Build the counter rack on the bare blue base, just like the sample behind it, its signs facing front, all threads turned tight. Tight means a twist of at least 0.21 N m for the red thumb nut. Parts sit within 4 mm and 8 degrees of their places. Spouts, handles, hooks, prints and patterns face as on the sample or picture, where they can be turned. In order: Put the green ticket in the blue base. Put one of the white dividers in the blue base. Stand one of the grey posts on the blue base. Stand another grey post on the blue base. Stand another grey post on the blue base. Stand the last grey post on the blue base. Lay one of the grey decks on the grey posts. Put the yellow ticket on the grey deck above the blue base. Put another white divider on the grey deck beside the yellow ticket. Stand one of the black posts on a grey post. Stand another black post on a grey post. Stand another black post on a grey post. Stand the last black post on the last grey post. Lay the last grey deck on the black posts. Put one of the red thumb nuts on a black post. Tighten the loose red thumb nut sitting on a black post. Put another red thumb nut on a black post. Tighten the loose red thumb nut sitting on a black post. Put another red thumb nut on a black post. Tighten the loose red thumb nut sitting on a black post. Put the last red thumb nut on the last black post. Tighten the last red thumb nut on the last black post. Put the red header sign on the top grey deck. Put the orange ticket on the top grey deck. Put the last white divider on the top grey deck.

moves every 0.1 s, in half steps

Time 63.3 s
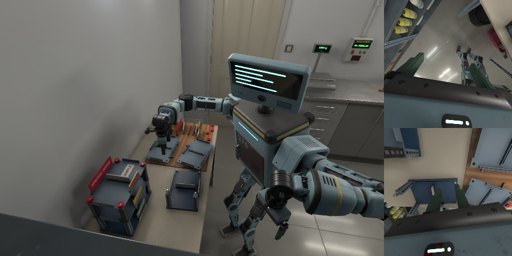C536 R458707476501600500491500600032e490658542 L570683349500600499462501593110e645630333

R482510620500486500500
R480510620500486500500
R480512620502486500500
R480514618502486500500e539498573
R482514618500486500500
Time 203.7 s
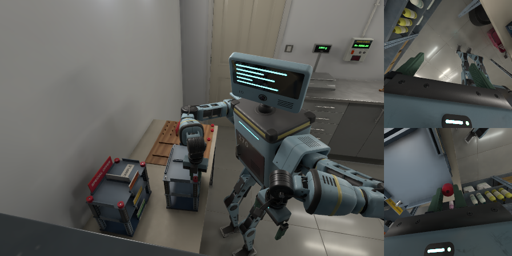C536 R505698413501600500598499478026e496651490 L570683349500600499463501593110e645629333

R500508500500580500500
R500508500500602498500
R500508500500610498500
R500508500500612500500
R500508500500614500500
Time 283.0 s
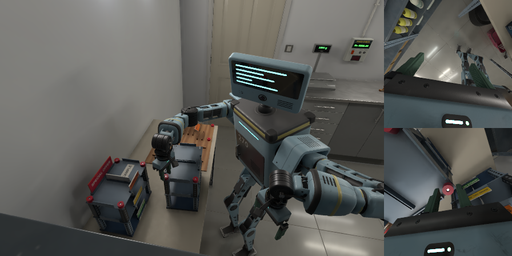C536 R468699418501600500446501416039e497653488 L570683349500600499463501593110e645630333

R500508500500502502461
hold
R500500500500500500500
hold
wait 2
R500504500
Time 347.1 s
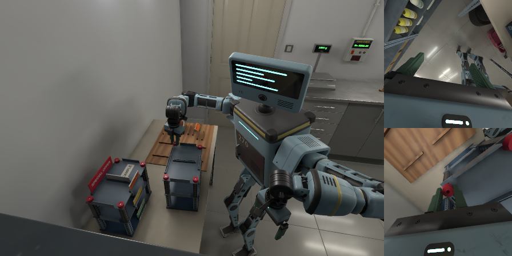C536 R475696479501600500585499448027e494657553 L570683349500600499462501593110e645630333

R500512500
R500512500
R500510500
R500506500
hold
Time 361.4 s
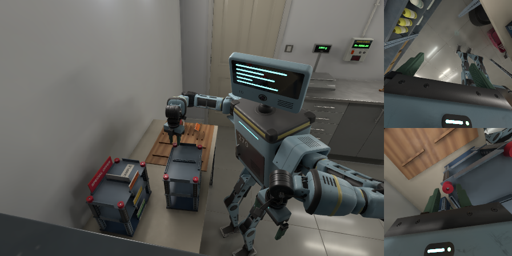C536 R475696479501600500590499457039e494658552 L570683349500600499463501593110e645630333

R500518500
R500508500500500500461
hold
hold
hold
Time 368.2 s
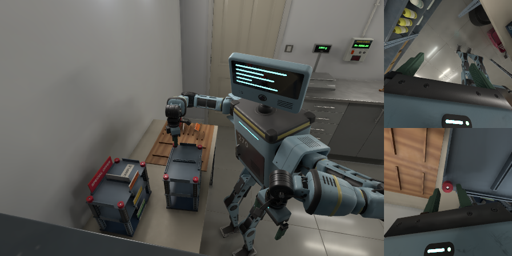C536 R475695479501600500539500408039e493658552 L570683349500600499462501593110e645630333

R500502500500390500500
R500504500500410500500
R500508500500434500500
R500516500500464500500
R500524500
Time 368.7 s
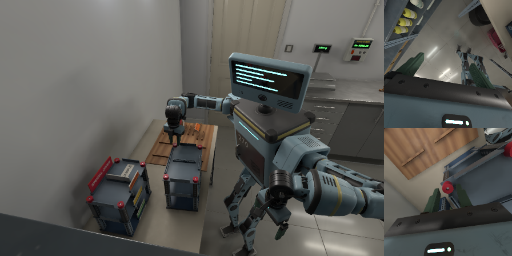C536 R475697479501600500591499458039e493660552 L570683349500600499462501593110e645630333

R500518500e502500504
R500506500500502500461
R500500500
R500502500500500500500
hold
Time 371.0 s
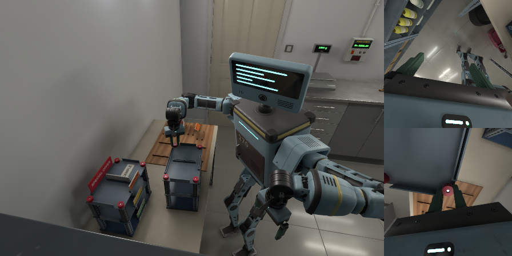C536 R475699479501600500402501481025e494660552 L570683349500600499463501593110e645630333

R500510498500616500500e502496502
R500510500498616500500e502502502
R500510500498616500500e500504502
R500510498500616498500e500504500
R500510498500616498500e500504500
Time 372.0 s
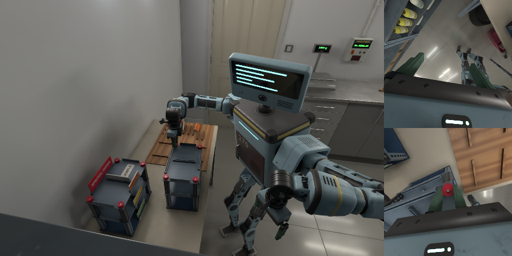C536 R475699479501600500539499592025e494660552 L570683349500600499462501593110e645630333

R500510500498616500500
R498510500498612498500
R498510500500588498500e502498502
R500510500500562500500
R500510500500538500500
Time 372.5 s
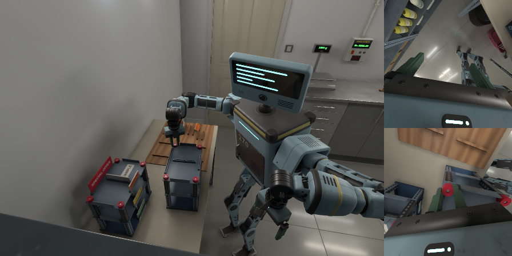C536 R475699479501600500594499533025e494659553 L570683349500600499463501593110e645630333

R500510500500520500510
R500510500500510500505
hold
hold
R500496500
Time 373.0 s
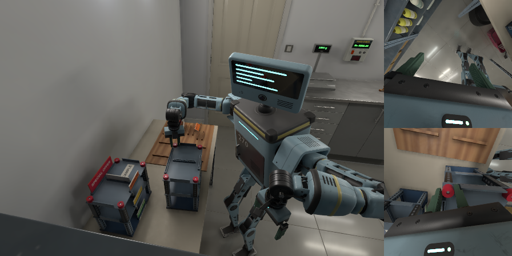C536 R475700479501600500598499519030e494660553 L570683349500600499462501593110e645630333

R500480500
R500466500500496500500e498474498
R500474498500476500500e500468500
R500488500500454500500e500482500
R500494500500426500500e500494500
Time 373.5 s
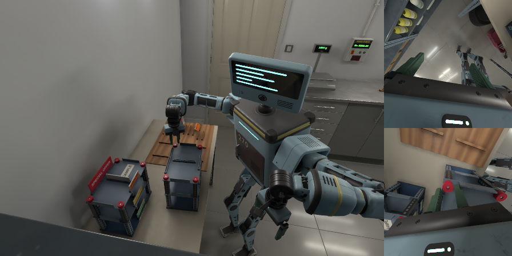C536 R475695479500600500593500537030e494654553 L570683349499600499462501593110e645630333

R500502500500404500509
R500500500500394500500
R500502500502392500500
R500502500502390500500
R500500500500390500500
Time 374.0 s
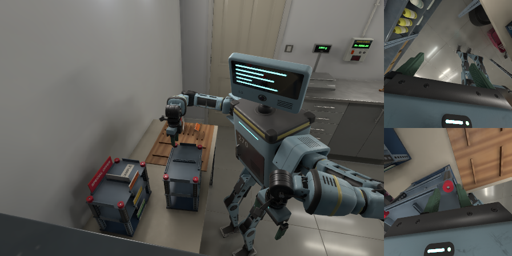C536 R475695479501600500522499598039e494656552 L570683349500600499462501593110e645630333

R500500500500392500500
R500502500500392500500e502498502
R500502500500392500500
R498500500500392500500
R500502500500392500500
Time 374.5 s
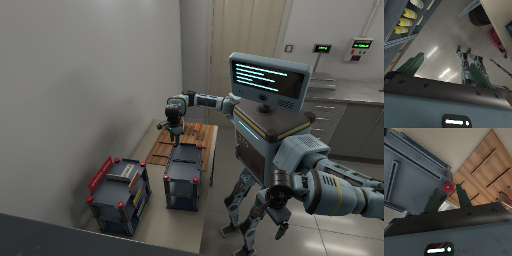C536 R475695479501600500428501569039e494656552 L570683349500600499463501593110e645630333

R500500500500392500500
R500500500500392500500
R500500500500392500500
R500500500500392500500e500496502
R500500500500392500500
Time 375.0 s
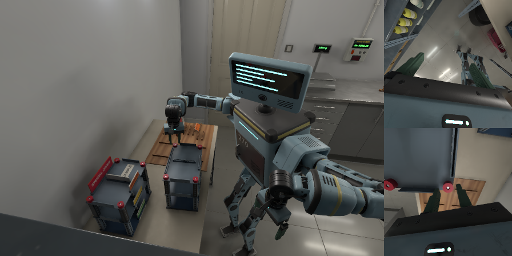C536 R475695479501600500401501484039e494657552 L570683349500600499462501593110e645630333

R500500500500392500500
R500500500500392500500
R500500500500392500500
R500500500500392500500
R500502500500392500500e502482504
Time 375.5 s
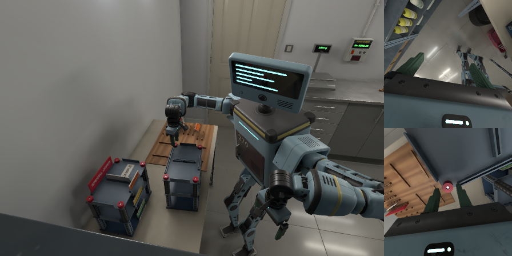C536 R475695479501600500472500404039e493658552 L570683349500600499462501593110e645630333

R500502500500396500500
R500502500500414502500
R500510500500438500500
R500518500500466500500e502502504
R500524500
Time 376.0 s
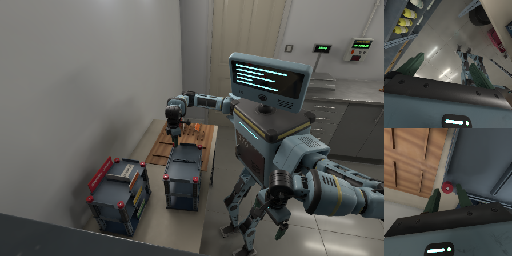C536 R475697479501600500539500408039e494656553 L570683349500600499463501593110e645630333

R500518500
R500510500500500500461
hold
hold
hold
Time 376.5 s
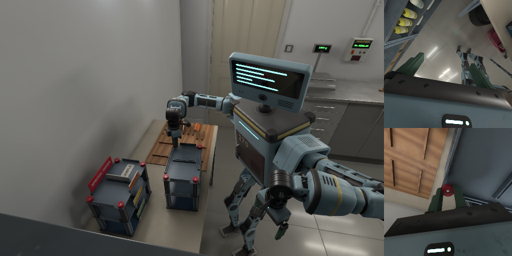C536 R475699479501600500540500408026e494657553 L570683349500600499462501593110e645630333

hold
hold
R500504500
R500506500500504500500
R500506500500524500500
R500506500500548500500
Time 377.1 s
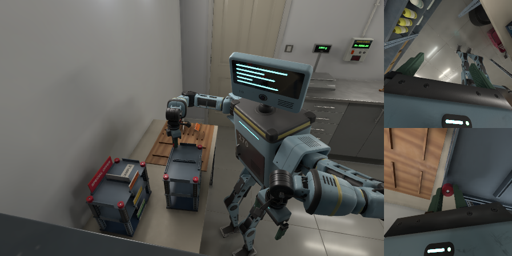C536 R475699479500600500537500407026e494657553 L570683349500600499463501593110e645630333

R500506500500576498500
R500508500500598498500
R500508500500606500500
R500508500500608500500
R500508500498610500500e500496502
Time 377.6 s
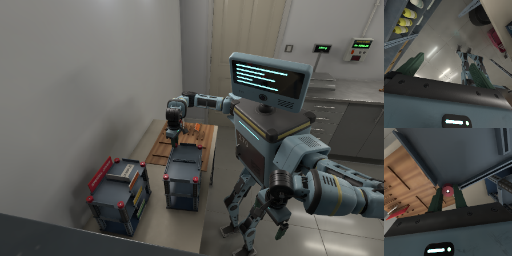C536 R475699479500600500449501414026e494658553 L570683349500600499463501593110e645630333

R500508500498610500500e500494504
R500508500498610498500
R500508500498606498500
R500506500500590500500
R500506500500574500500
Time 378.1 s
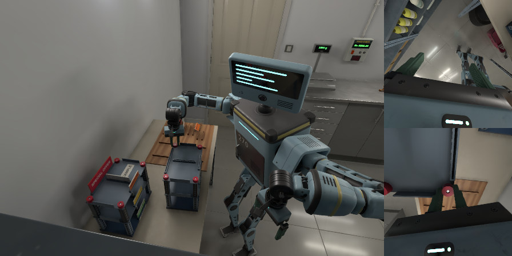C536 R475700479501600500401501486026e494657553 L570683349500600499462501593110e645630333

R500506498500556500500
R500506500500544500500
R500506500500538500500
R500506500500538500500
R500506500500538500500
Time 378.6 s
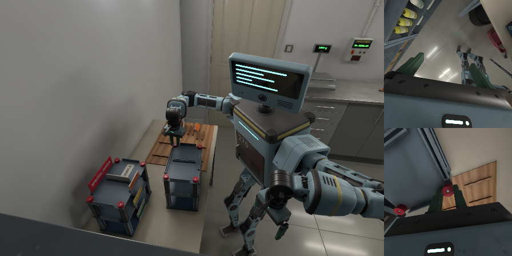C536 R475700479501600500406500535026e494657553 L570683349500600499462501593110e645630333

R500506500500538500500
R500506500500538500500e502496500
R500506500500536500500
R498506500500528500500
R498506500500518500500
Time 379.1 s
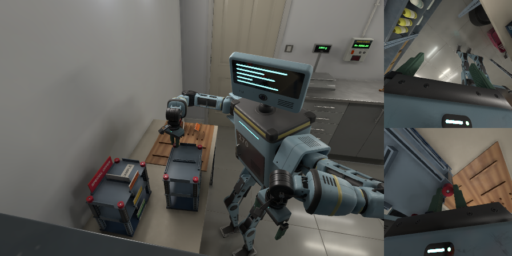C536 R475700479500600500422500562026e494656553 L570683349500600499463501593110e645629333

R500506500500514500500
R500506500500514498500
R500506500500514498500
R500506500500512500500
R500506500500512500500
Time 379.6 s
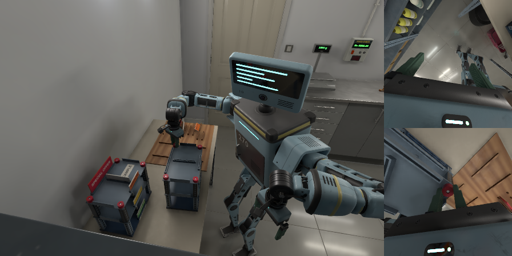C536 R475700479501600500429501571025e494656553 L570683349500600499462501593110e645629333

R500506500500514500500
R500506500500514500500
R500500500500496500500
hold
hold
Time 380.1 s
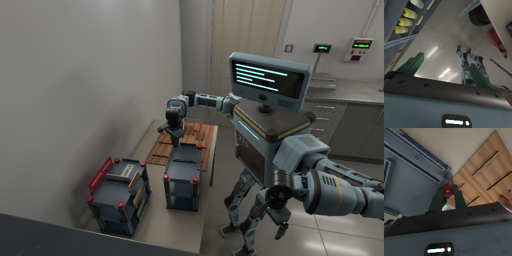C536 R475700479500600500432500574025e494657553 L570683349500600499463501593110e645630333

hold
hold
R500502500500510500500
R500502500500518500500
R500504500500518500500
R500504500500512500500
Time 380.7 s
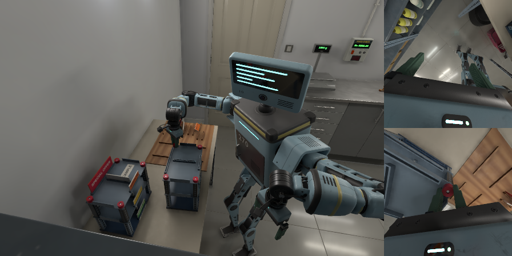C536 R475700479500600500438500579025e494657553 L570683349500600499463501593110e645629333

R500504500500508500500
hold
hold
R500504500500506498500
R500504500500512498500
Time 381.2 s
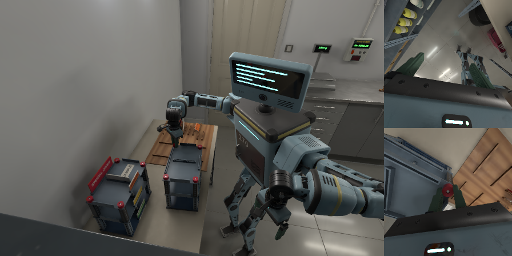C536 R475700479500600500443500582025e494657553 L570683349500600499463501593110e645629333

R500504500500512500500
R500504500500508500500
hold
hold
R500500500500500500500
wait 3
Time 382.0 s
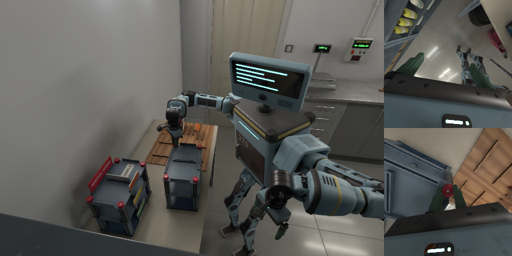C536 R475700479500600500447500585025e494657553 L570683349500600499463501593110e645629333

R500500500500500500510
R500500500500500500508
hold
hold
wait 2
R500494500500502500500
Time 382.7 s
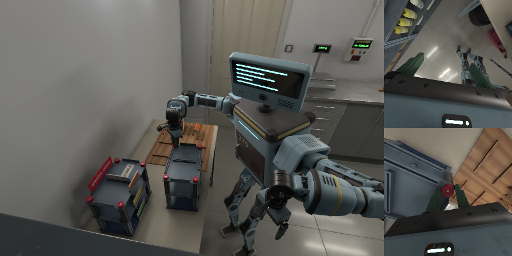C536 R475700479500600500447500585033e494657553 L570683349500600499463501593110e645629333

R500484500
R500474504500502500500
R498470514500502500482
R499476538500508498500
R499486562500516498500
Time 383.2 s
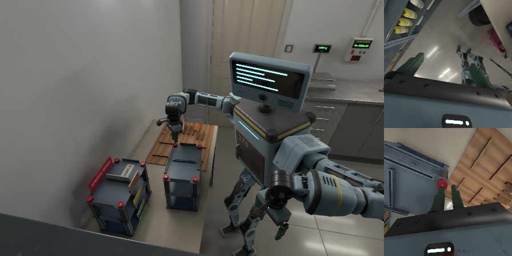C536 R475693485501600500451501587015e495654556 L570683349500600499463501593110e645629333

R497502588500534500500
R496514608500552500500
R496524616500564500500
R498530614502566500500
R498536612502566500500
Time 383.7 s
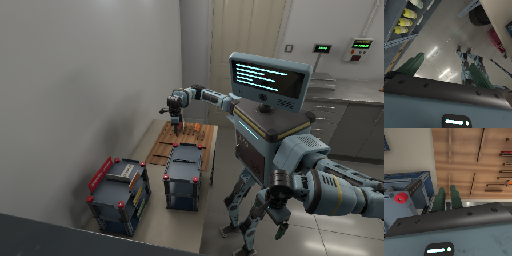C536 R474698514500600500502500600015e509657579 L570683349500600499462501593110e645630333

R496540610500568498500
R496542610500568498500
R496544610502566500500
R498544610502566500500
R498546610500566500500
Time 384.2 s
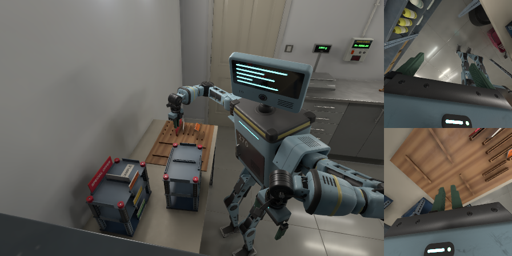C536 R473710545501600500562499578015e528658595 L570683349500600499463501593110e645630333

R496546610500566500500
R496546608500566500500
R498544608500566500500
R498544608500566500500
R496546608502566500500e528502514
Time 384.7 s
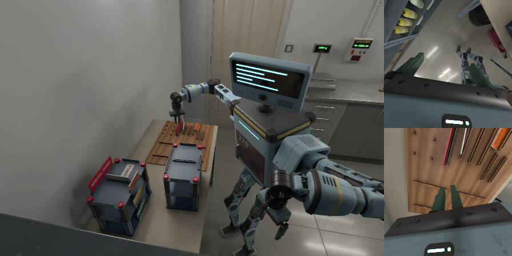C536 R472723575502600499597499526015e542656602 L570683349500600499463501593110e645630333

R496546608502566500500
R496544604500560502500
R500542596500548500500
R499536576500532500500
R497532556502516500500
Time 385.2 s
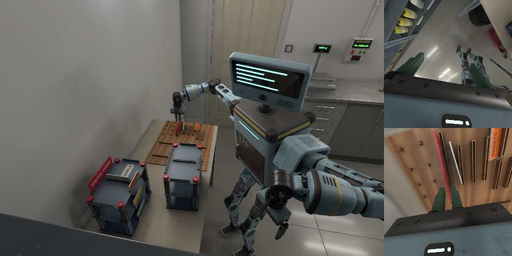C536 R472734600501600499598498481015e545657603 L570683349500600499463501593110e645630333

R497524534
R500516516
R500508506
hold
hold
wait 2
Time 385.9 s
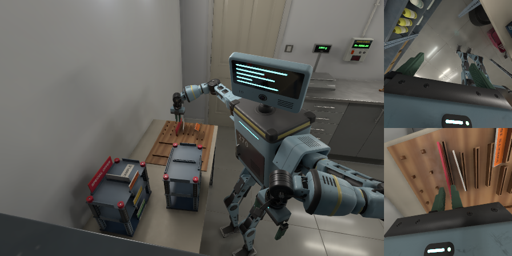C536 R471737604501600500598499481015e544657602 L570683349500600499463501593110e645630333

R500508500
R502518500
R502528498
R500534500
R500542500
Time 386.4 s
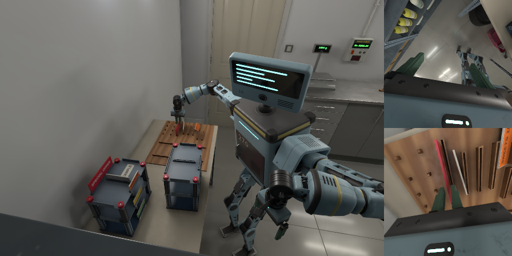C536 R472744604501600500598499480015e542658602 L570683349500600499462501593110e645630333

R500546500
R500536500
R500520500
R500508500500500502500
R500502500
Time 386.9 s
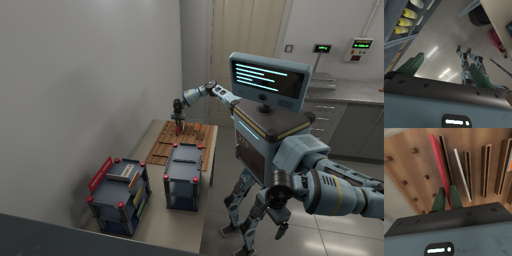C536 R472751604501600500598499480015e539660601 L570683349500600499463501593110e645630333

hold
hold
R500500500500500500485
hold
hold
hold
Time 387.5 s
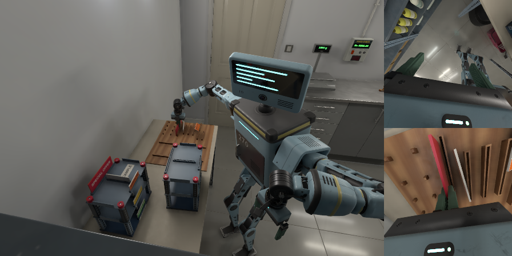C536 R472751604501600500598499480003e540659601 L570683349500600499462501593110e645630333

hold
hold
R500490500
R500476498
R500456494
R500440486
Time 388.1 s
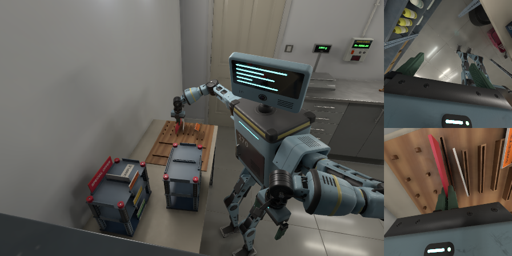C536 R472746603500600500598500480003e542658602 L570683349500600499462501593110e645630333

R499430462500492500500
R499426436500482498500
R499428414500460498500
R498436398498440500500e494506500
R498442390498430500500
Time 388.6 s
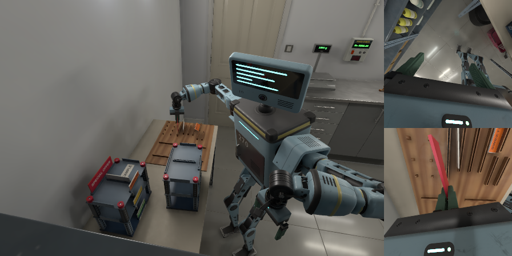C536 R471725581501600500599499516003e545657603 L570683349500600499462501593110e645630333

R498444386500424500500
R498446386500422498500
R498446386500424498500
R498446386498424500500
R498446386498424500500
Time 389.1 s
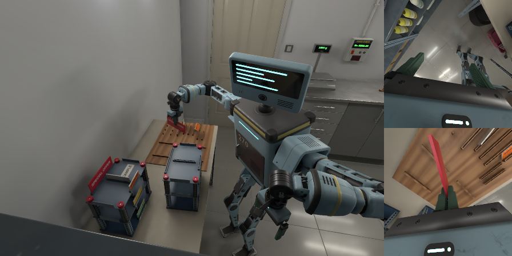C536 R471710550501600500562499578003e533658598 L570683349500600499463501593110e645630333

R498446386500424498500
R496446386500424500500e427494451
R498448386498422500500e429488445
R498446388500422500500
R498448386500424500500
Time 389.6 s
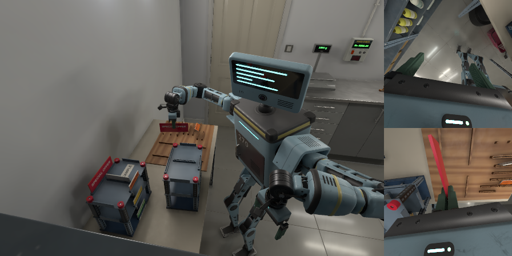C536 R470695519501600501493499600003e514656583 L570683349500600499463501593110e645630333

R498454386500424500500
R498456384498424500500
R498458384498424500500e445468409
R498466382500424500500e452458405
R498472382500424500500e460456401
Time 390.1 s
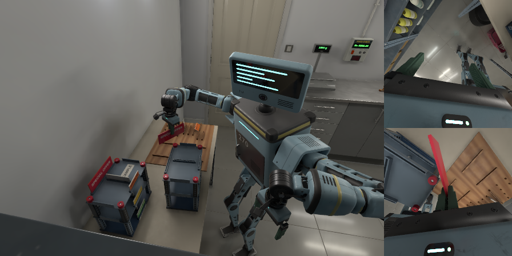C536 R470684486501600501428500569003e497649559 L570683349500600499463501593110e645629333

R498482380500422500500e466464397
R498486378498424500500e472476392
R498498382498434500500e478490394
R498506392498448502500e486496400
R499514414500468502500
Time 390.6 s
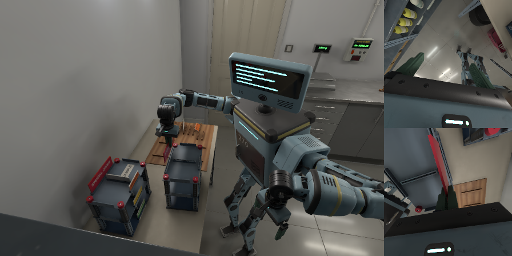C536 R469683457501600501402501519003e490643530 L570683349500600499463501593110e645630333

R499516440500484500500
R499520468
R500518486
hold
hold
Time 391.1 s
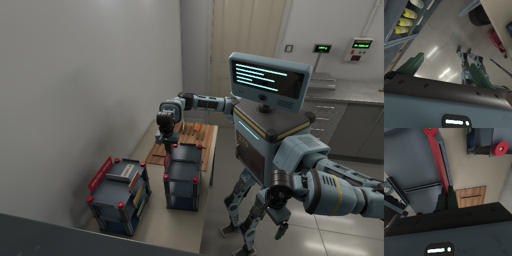C536 R469687449501600501401501512003e490645521 L570683349500600499463501593110e645630333

hold
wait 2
R498502502
R498506502498500498500
R498508500498500496500
R498508500500500494500
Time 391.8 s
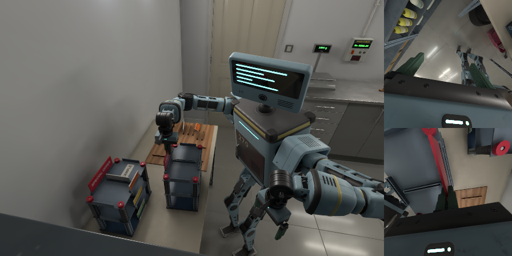C536 R469688449503600500401503512003e490646522 L570683349500600499462501593110e645630333

R500510500
R500510500
R500510500
R500510500
R500512500
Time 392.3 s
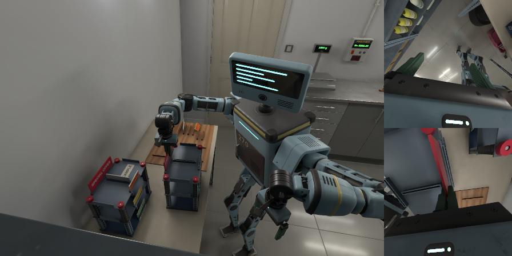C536 R469691449504600501401504512003e489647521 L570683349500600499463501593110e645630333

R500510500
R500510500
R500508500
R500506500
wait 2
R500500500500500500500
hold
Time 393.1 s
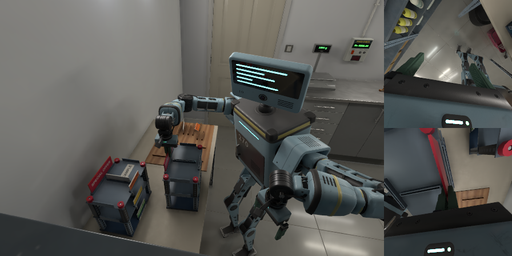C536 R469693449504600500401504512003e489648522 L570683349500600499463501593110e645630333

hold
hold
hold
R500500500500500500512
hold
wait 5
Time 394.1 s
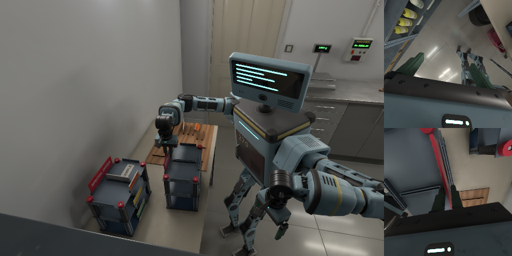C536 R469693449504600500401504512015e489648522 L570683349500600499463501593110e645630333

hold
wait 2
R500492500
R500482500
R500464500
R500448504
